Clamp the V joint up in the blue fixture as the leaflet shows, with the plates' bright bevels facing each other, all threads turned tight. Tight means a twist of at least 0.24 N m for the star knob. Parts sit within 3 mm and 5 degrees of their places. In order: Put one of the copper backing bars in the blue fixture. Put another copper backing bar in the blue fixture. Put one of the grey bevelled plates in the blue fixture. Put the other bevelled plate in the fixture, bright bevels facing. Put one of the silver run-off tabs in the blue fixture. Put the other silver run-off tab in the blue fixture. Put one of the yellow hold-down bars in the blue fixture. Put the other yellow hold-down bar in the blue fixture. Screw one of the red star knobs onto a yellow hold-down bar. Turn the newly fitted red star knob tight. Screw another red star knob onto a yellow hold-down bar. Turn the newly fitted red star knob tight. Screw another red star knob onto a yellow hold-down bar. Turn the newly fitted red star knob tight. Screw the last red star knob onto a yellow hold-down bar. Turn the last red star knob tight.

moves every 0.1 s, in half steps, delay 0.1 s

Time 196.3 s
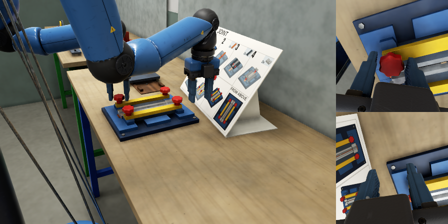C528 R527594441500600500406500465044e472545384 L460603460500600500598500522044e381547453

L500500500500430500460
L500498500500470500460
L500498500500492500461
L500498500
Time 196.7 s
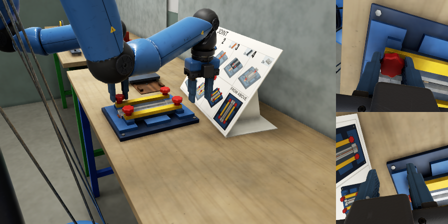C528 R527594441500600500406500465044e472545384 L460603460499600500585500552034e381548453

hold
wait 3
L500498500500550500500
L500498500500598500500
L500498500500614500500
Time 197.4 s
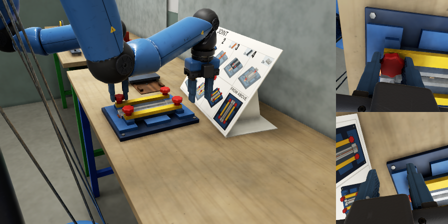C528 R527594441500600500406500465044e472545384 L460603460500600500596500528034e381547453

L500498500500616500500
L500498500500616500500
L500500500500616500500
L500500500500616500500
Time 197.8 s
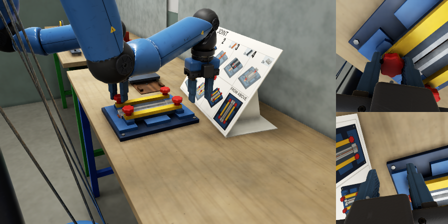C528 R527594441500600500406500465044e472545384 L460603460500600500576500435034e381547453

L500500500500616500500
L500500500500618500500
L500500500500616500500
L500500500500616500500
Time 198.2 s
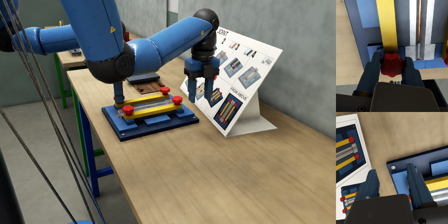C528 R527594441500600500406500465044e472545384 L460603460500600500507500400034e380547453

L500500500500616500500
L500500500500616500500
L500500500500616500500
L500500500500616500500
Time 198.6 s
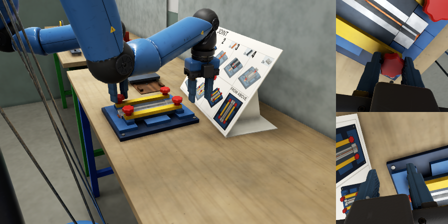C528 R527594441500600500406500465044e472545384 L460603460500600500420500440034e380547453

L500500500500616500500
L500500500500618500500
L500500500500618500500
L500500500500616500500
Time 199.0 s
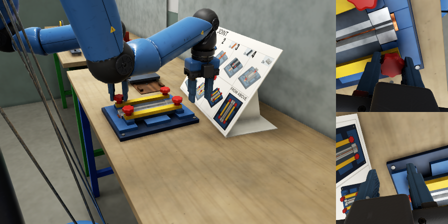C528 R527594441500600500406500465044e472545384 L460603460500600500403500525034e380547453

L500500500500616500500
L500500500500616500500
L500500500500608500510
L500500500500570500500
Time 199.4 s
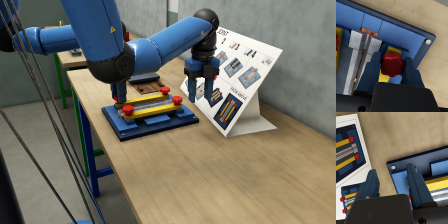C528 R527594441500600500406500465044e472545384 L460603460500600500456500590034e381547453

L500500500500530500500
hold
hold
L500498500
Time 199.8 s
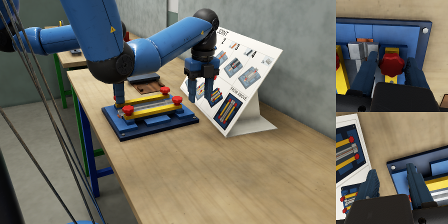C528 R527594441500600500406500465044e472545384 L460603460500600500469500595044e381547453

hold
hold
hold
L500500500500456500500
L500500500500410500500
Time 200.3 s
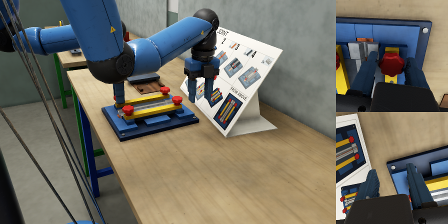C528 R527594441500600500406500465044e472545384 L460603460500600500456500590044e381547453

L500500500500394500500
L500500500500394500500
L500500500500394500500
L500500500500394500500
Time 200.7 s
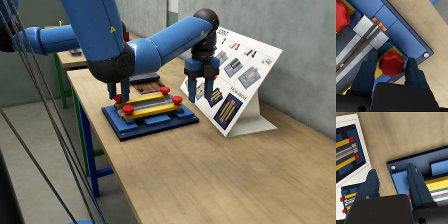C528 R527594441500600500406500465044e472545384 L460603460500600500404500529044e381547453

L500498500500394500500
L500498500500392500500
L498500500500392500500
L498500499500394500500
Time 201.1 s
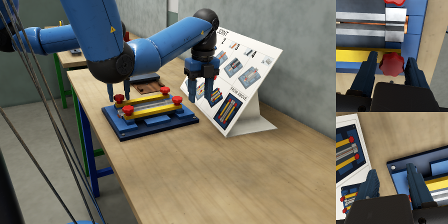C528 R527594441500600500406500465044e472545384 L460603460501600500414500450044e380547453

L500500498500394502500
L500500500500394502500
L500500500500394500500
L500500500500394500500
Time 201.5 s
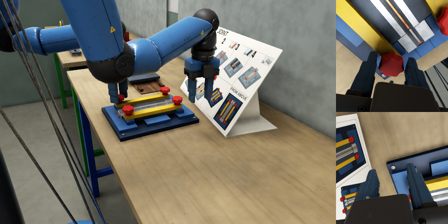C528 R527594441500600500406500465044e472545384 L460603460500600500477500403044e380547453

L500500500500392500500
L500498500500392500500
L500498500500394500500
L500500500500394500500
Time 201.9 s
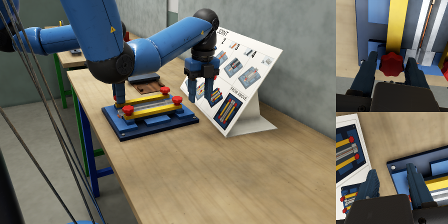C528 R527594441500600500406500465044e472545384 L460603460500600500556500417044e381547453

L500500500500394500500
L500500500500394500500
L500500500500392500500
L500500500500392500500
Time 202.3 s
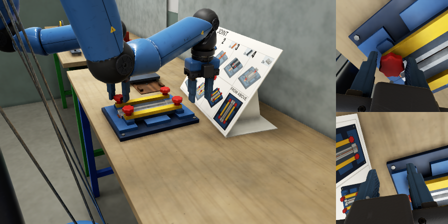C528 R527594441500600500406500465044e472545384 L460603460499600500599501485044e381548453

L500498500500394500500
L500498500500400500460
L500500500500434500460
L500500498500474500460
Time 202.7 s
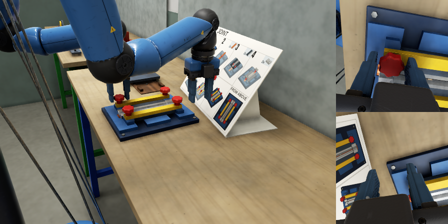C528 R527594441500600500406500465044e472545384 L460603460499600500586501551040e381548453

L500500498502492500460
hold
hold
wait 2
L500498500500548498500
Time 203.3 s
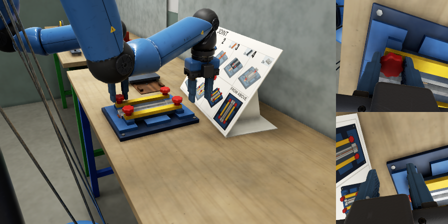C528 R527594441500600500406500465044e472545384 L460603460499600500584501554034e381548453

L500500500500592498500
L500500500500606498500
L500500500500606498500
L500500500500606498500
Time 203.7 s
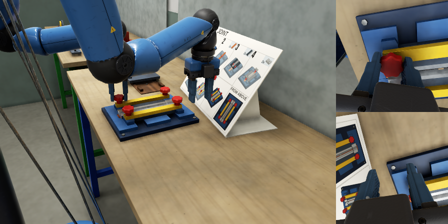C528 R527594441500600500406500465044e472545384 L460603460499600500600501502034e381548453

L500500500500608498500
L500500500500608498500
L500500500500606498500
L500500500500606498500
